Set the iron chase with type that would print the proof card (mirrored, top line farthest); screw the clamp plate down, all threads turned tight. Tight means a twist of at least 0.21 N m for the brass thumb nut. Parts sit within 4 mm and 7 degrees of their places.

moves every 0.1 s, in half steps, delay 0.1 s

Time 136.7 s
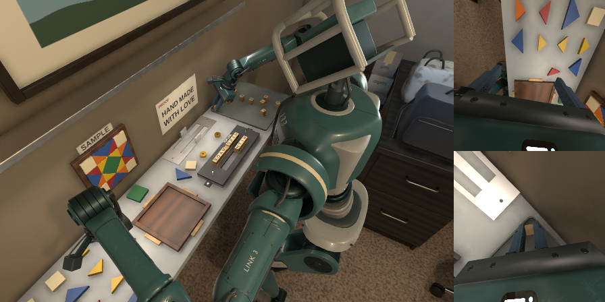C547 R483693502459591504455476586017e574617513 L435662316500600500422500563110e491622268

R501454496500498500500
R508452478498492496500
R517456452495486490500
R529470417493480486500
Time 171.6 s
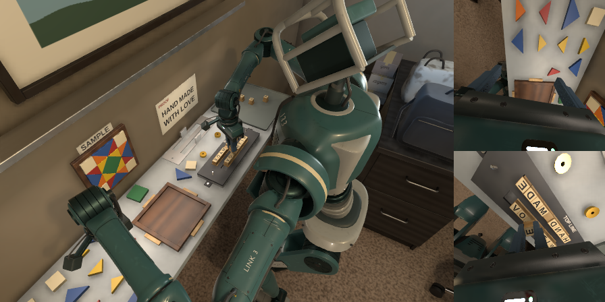C547 R500685423510599496438510578017e529613489 L435662316500600500422500563110e491623268

R473500451493456502500
R484500473496478502500
R492500488
hold
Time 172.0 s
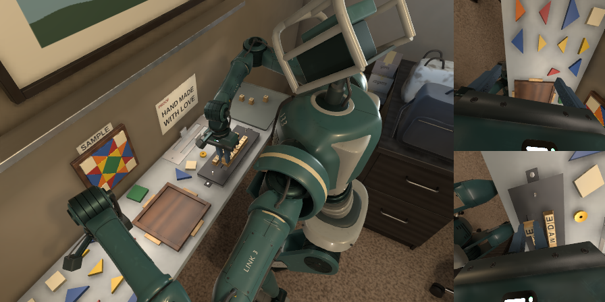C547 R494685411511599494414512549017e521616480 L435662316500600500422500563110e491622268

R498500499500500500500
hold
hold
hold
R500514503
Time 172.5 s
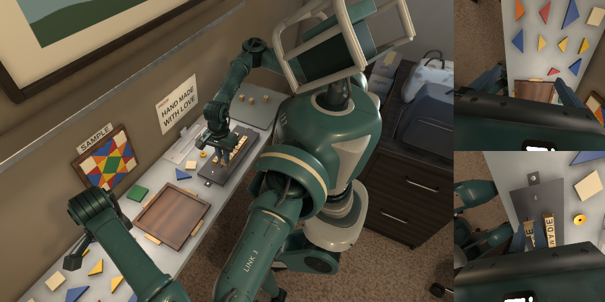C547 R494685411511599494414512549017e521616479 L435662316500600500422500563110e491622268

R502528504
R502530504
R502524504499498502500
R500518503
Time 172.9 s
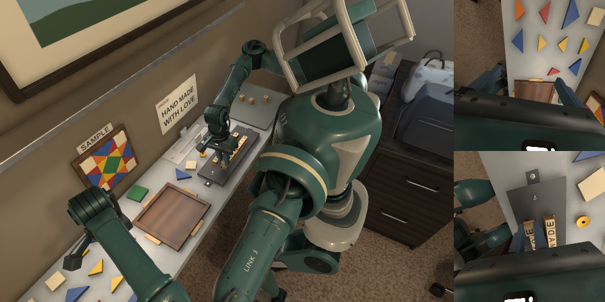C547 R494690412511599494414512549017e521619480 L435662316500600500422500563110e491622268

R500512503500500500500
R496506502
R496504502
R499504502503500505500
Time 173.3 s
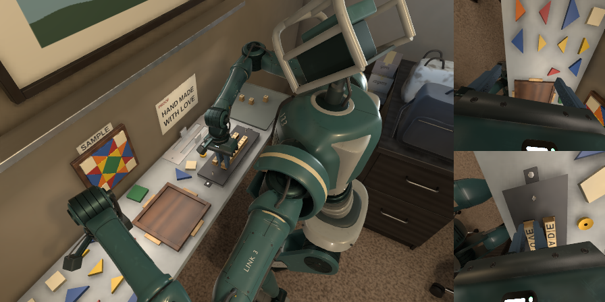C547 R494693412511599494413512548017e521620480 L435662316500600500422500563110e491622268

R499506502507500511500
R500508500508500515500
R501510498508500515500
R500506500505500510500
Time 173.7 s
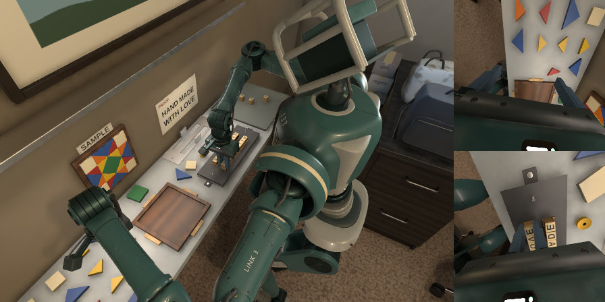C547 R494694412503600499413503549017e520618479 L435662316500600500422500563110e491622268

R500502500
hold
hold
R500502500500500500510
R500502500500500500509
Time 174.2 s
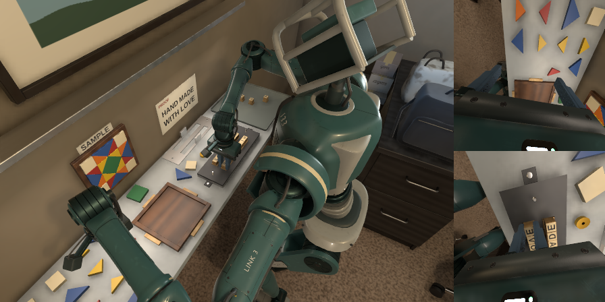C547 R494694412500600500413500549017e520618479 L435662316500600500422500563110e491622268

hold
hold
R500488500
R500470500e503478503
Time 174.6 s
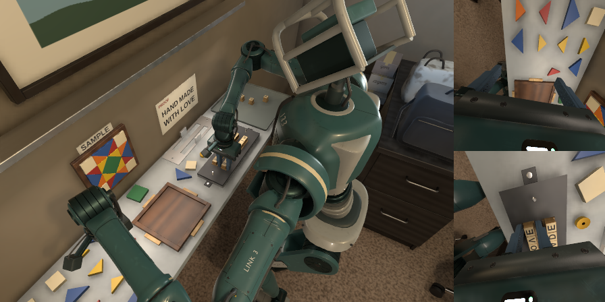C547 R494695412500600500413500549026e520618479 L435662316500600500422500563110e491622268

R494462508500500500494e506474505
R482468524e514478517
R467482548
R453492568500498500500
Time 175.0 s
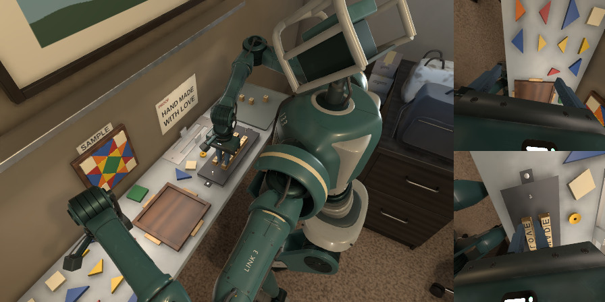C547 R493688414500600500413500549020e521614480 L435662316500600500422500563110e491622268

R444502578
R441508581500498500500
R443508583
R443506583
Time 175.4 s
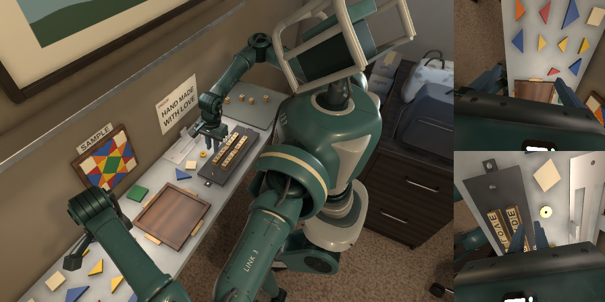C547 R482688430500600500412500548020e526615487 L435662316500600500422500563110e491622268

R444506578502498501500
R449504572
R459502557
R473500538
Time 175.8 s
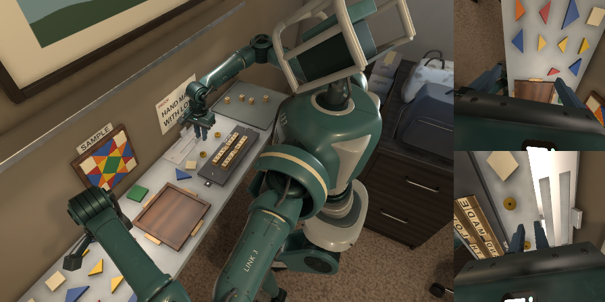C547 R470689447500600500412500547020e529617489 L435662316500600500422500563110e491622268

R486500517
R495500506
hold
hold
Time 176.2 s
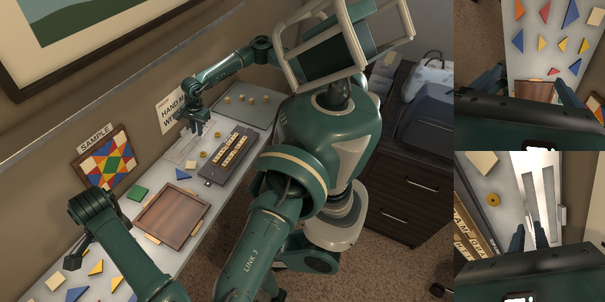C547 R466689452500600500412500547020e529618489 L435662316500600500422500563110e491622268

hold
hold
R500510500
R503520500
R503524500
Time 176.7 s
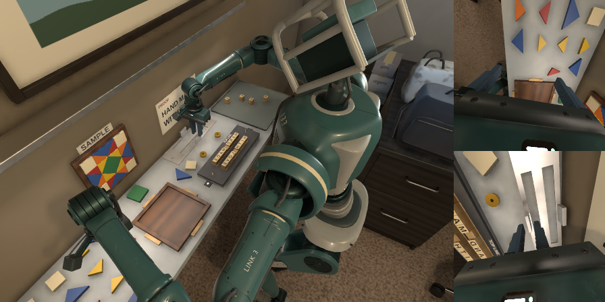C547 R466691452500600500412500547020e529618489 L435662316500600500422500563110e491622268

R500522500
R498516499
R500508500
hold
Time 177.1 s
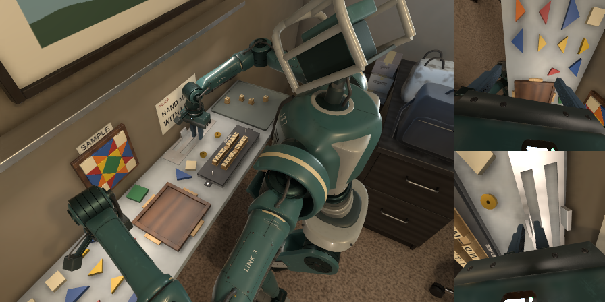C547 R466695452500600500412500547020e528621489 L435662316500600500422500563110e491622268

R500502500
R500502500498498499480
R500500500
R500498500500500500500
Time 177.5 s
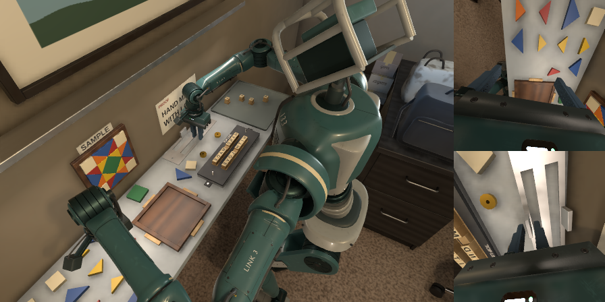C547 R466695452500600500411500546016e528621489 L435662316500600500422500563110e491622268

hold
R500500500
hold
R500498500
R500490500
R500480500
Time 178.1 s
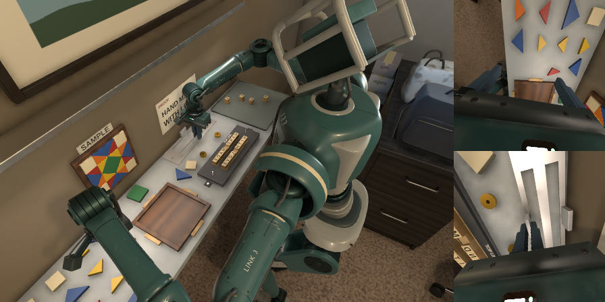C547 R466695452500600500411500546007e528621489 L435662316500600500422500563110e491622268

R500466500
R501454498
R515448492e512462508
R532450480e517462511
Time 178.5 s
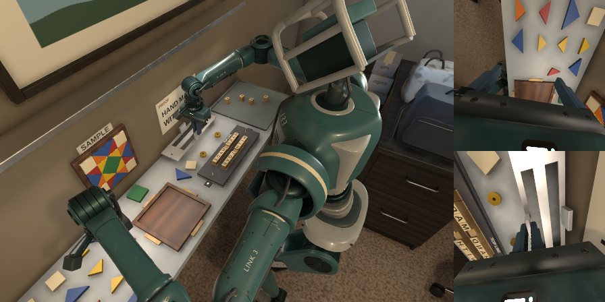C547 R467687452500600500411500546007e529618490 L435662316500600500422500563110e491622268

R556464469500502500500
R574480456
R584494451500502500500
R587500450
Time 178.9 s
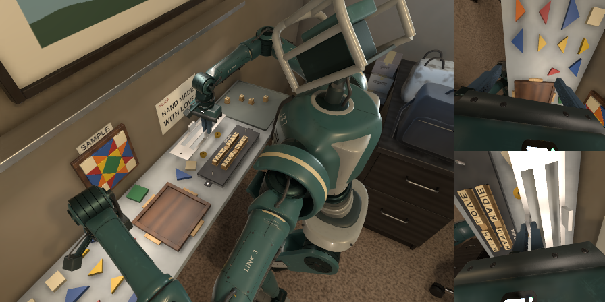C547 R480681444500600500412500547007e533612493 L435662316500600500422500563110e491622268

R587504450500502500500
R587504450
R581504454e503490500
R572502459501502498500e495488493
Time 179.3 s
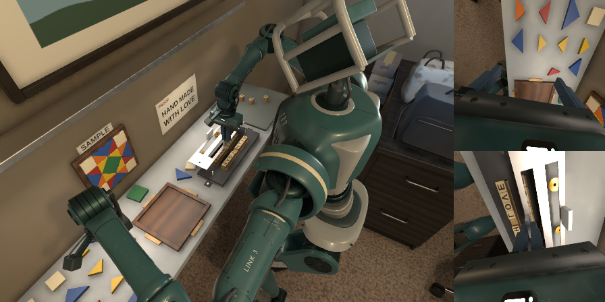C547 R500682432500600500412500548007e537610496 L435662316500600500422500563110e491622268

R550500469e494492495
R528500482e495498496
R512500492
R505500497
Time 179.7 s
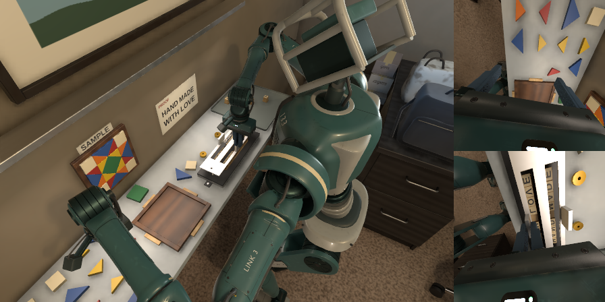C547 R508682428501600501413500549007e536609494 L435662316500600500422500563110e491622268

hold
R500498500
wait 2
R500508500499500502500
R503516500499500504500
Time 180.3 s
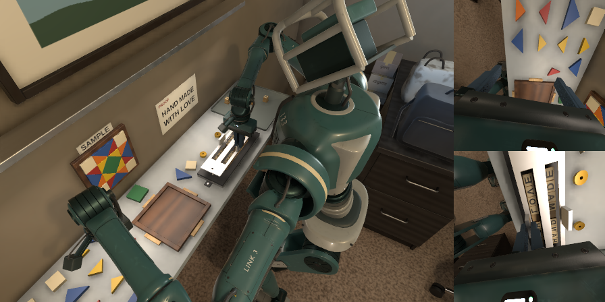C547 R508682428501600500413500549007e536609494 L435662316500600500422500563110e491622268

R503516500
R500510500
R500508500
R500510500
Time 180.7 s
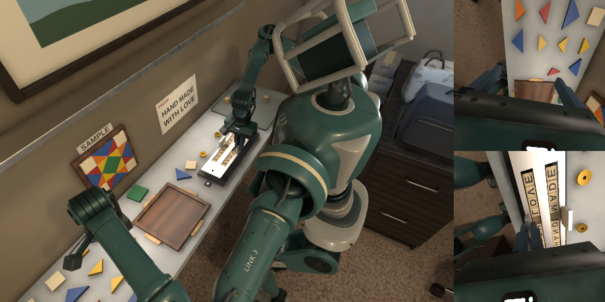C547 R508685428499600500413499549007e536611495 L435662316500600500422500563110e491622268

R500512500
R499514502
R500514500
R500512500
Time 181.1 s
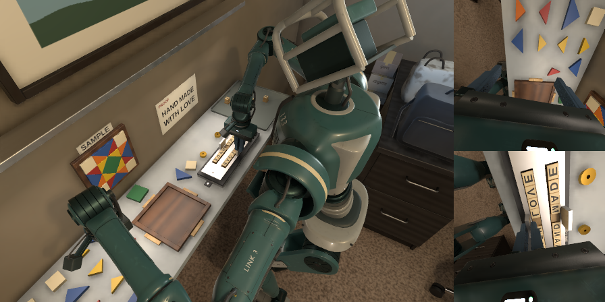C547 R509689428499600500413499549007e535613495 L435662316500600500422500563110e491622268

R500506500
R500502500
R500502500
hold
hold
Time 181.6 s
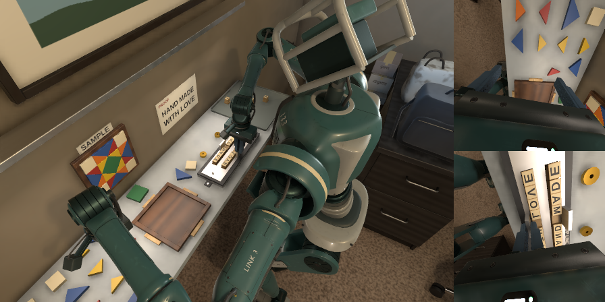C547 R509690428499600500413499549007e535613495 L435662316500600500422500563110e491622268

R500502500499500502512
hold
hold
hold
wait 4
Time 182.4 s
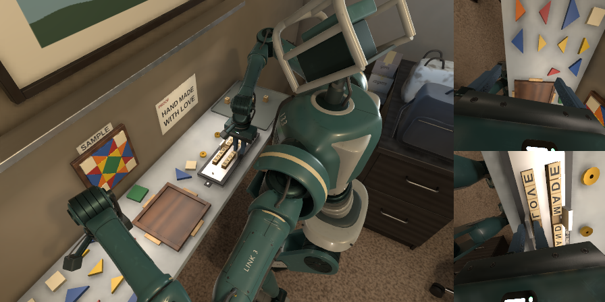C547 R509690428499600500413499549019e535614495 L435662316500600500422500563110e491622268

R500488500
R500470500
R494462500500488500515
R489472501501468498500
